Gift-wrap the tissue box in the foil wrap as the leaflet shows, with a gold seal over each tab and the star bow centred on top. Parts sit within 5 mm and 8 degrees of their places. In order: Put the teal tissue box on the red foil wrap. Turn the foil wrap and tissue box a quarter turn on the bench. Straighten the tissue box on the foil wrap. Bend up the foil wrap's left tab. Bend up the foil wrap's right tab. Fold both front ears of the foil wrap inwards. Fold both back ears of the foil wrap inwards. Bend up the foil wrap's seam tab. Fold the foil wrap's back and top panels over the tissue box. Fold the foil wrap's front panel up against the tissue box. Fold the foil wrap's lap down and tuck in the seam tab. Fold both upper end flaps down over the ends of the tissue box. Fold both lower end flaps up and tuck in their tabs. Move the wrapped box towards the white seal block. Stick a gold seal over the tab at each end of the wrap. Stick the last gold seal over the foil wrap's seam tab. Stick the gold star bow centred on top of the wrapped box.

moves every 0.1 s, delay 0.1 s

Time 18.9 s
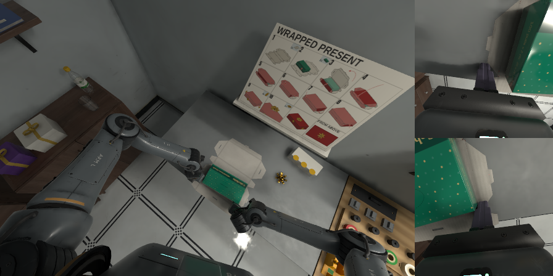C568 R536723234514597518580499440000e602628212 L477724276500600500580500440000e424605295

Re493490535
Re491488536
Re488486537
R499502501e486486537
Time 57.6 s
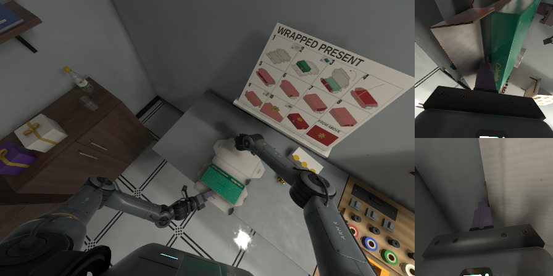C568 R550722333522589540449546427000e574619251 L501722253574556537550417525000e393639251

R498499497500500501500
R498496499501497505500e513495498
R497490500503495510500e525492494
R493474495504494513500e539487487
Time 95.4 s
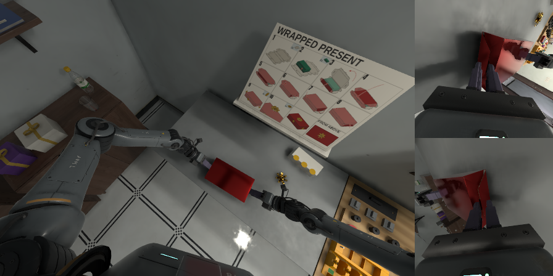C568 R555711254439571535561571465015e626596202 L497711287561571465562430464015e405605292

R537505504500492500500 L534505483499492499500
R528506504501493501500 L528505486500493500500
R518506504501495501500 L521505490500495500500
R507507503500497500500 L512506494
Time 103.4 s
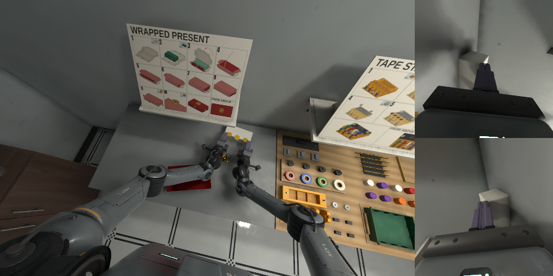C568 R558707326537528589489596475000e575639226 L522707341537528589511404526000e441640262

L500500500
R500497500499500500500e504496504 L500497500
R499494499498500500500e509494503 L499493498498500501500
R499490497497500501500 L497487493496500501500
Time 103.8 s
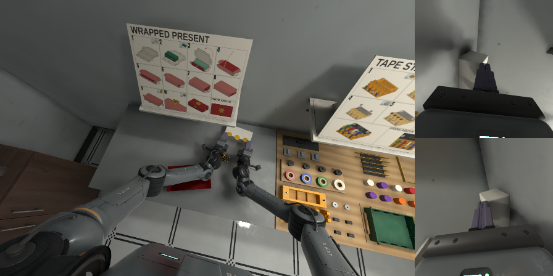C568 R557706326537529589489596474000e575639227 L522707340537528589511404526000e441640262

R497487493497500502500 L493481486494500502500e467494516
R494484486495500502500 L484479477492499502500
R491483482493500503500 L474480473491497502500
R486486481494500504500 L462489473492495499500
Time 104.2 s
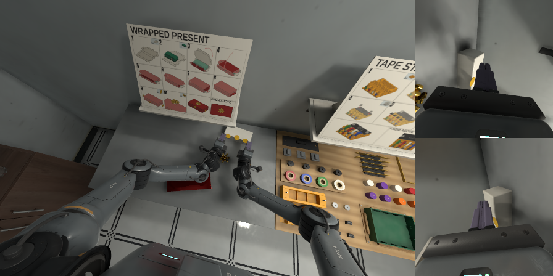C568 R556700321536536586486593467000e583636226 L517698333535538586513408536000e427638267

R482491482494500504500 L454498476494493497500
R476497483495500505500 L448502478495491496500e464499491
R473500486496501506500 L449503478495491496500e465498490
R471503487496501506500 L449503479495491496500e465497488
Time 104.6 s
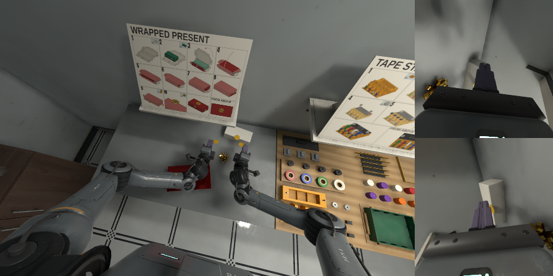C568 R547697314533545583480589459000e586635224 L497697322527546585505411546000e409637265

R471504487495500506500 L448503478495491496500e466495487
R470504486495500506500 L449503478495491495500e466493487
R471503487496501506500 L450503479495491495500
R470503487496501506500e487506502 L449503479495491496500
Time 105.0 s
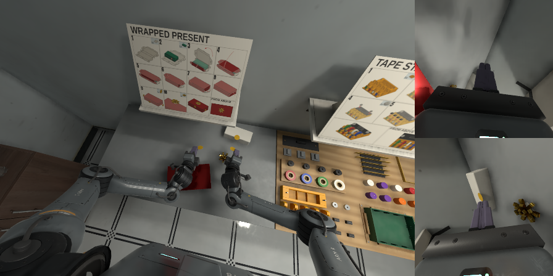C568 R534698308529554579471584453000e581637223 L474698312519551584492416553000e393634260

R471503486495500506500e487505501 L449503478495491496500
R471503486495500506500e487506499 L450503478495491496500
R471504486496501507500e486506498 L450503478495491496500
R474505485496501507500 L450503478495491496500
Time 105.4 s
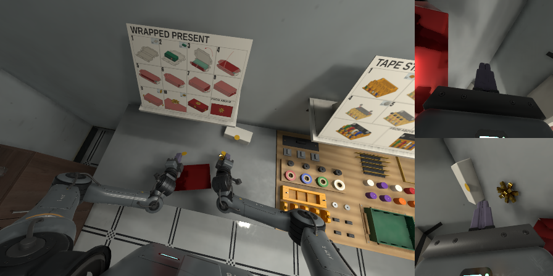C568 R521700302524562575463577448000e575640223 L451699302511557581479421558000e378629253

R478507484495500506500 L451503478495492496500
R483510482494500507500 L456505477494491496500
R486512480494500507500 L463508476493490496500
R491515478494500507500 L476514474492489495500e490492494
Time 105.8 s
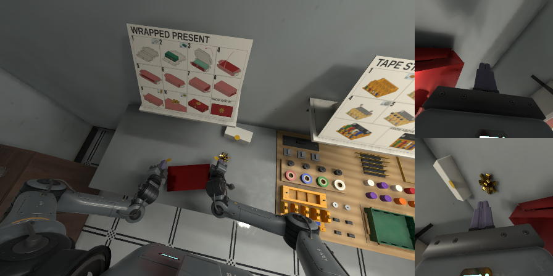C568 R511703294517570570455568443000e572643220 L431701292504563577466428561000e366620247

R495517477493500508500 L486519472490488494500
R498519475493500508500 L495522471489487494500
R500520474493500508500 L499523469489487494500
R500520473493500508500 L501524468489487494500
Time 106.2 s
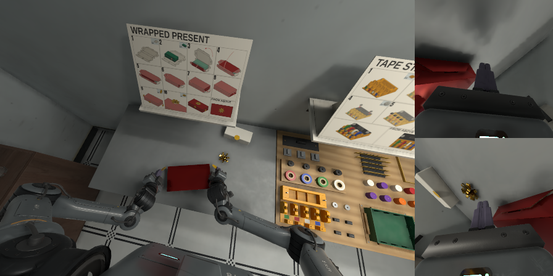C568 R509711284509578562448557436000e574645210 L425710280497574567449441563000e363619244

R500520474493500508500 L501524470489488494500
R500516480494500506500 L501519476491490495500
R500510487496500504500 L500512483493493497500
R500504494 L501506493
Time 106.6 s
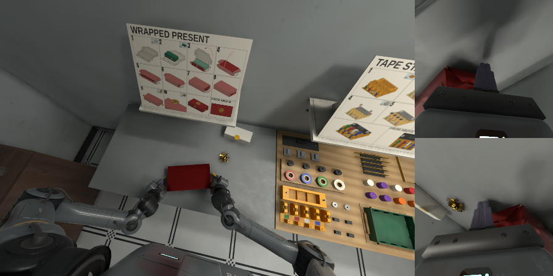C568 R509719274501584554442545432000e578646197 L426719268493584555434455561000e365622241

R500501498499500501500
L500500500
hold
R499500501 L500499500
R495499504500499501500 L505498503500501498500
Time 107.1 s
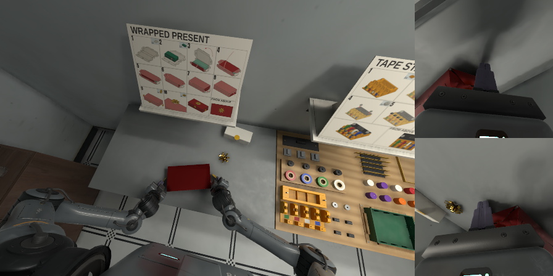C568 R509719273500585553442543431000e578646195 L426720267493585553433457560000e364622240

R490497506500498502500 L509498506500502497500
R490498504500495500500 L509499505500505500500
R493500499500492497500 L507500501499508504500e504502507
R495501497501487493500 L506501499499512507500
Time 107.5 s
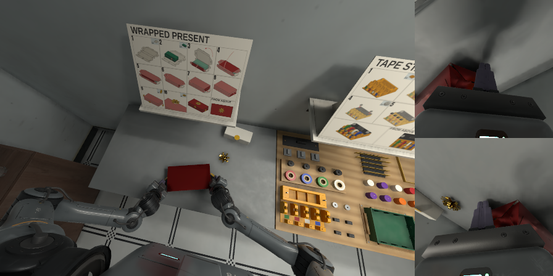C568 R506719274497585553444542429000e577647196 L429719269496585553435458563000e364621241

R495501499501483489500 L505501500499517510500
R495500501501480487500 L504500501499521513500
R495499502501478486500 L504499502499522514500
R497499503501478486500 L504498503500522514500
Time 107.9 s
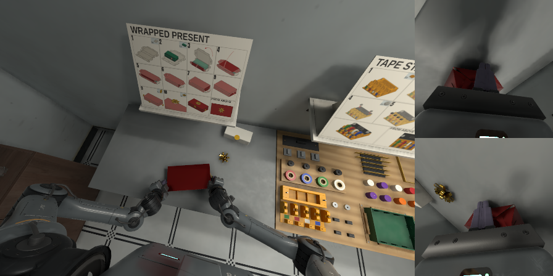C568 R504719274496585553470550419000e579645202 L431719268497585553459451577000e366622244

R497499502500479488500 L503498503500521513500
R496500501500485492500 L503499503499515508500
R494500500500490497500 L505500502500509503500
R492500500500493499500 L507500502500507501500
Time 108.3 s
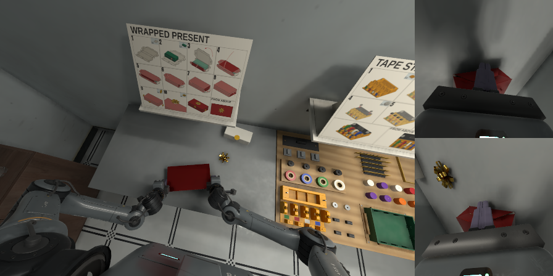C568 R503718275496585553502553415000e581643209 L432718269496585553491447584000e367621247

R492500499500494500500 L509500501500506499500
R492500499 L508501501
R492500499500498502513 L508501501500501498513
hold
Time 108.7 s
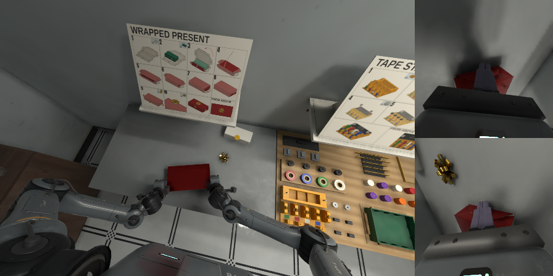C568 R503718275495585553512553416000e582642210 L432718270498585553500447585000e367621248

hold
hold
hold
hold
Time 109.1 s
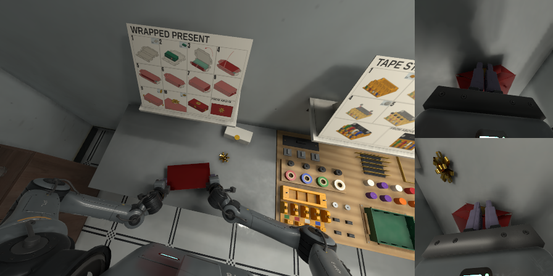C568 R502719275494585553512553416013e581643210 L433719270499585553500447585013e367621248

hold
hold
R496499499500499502500 L502500501500501499500
R500502500500494502500 L498503501501506499500
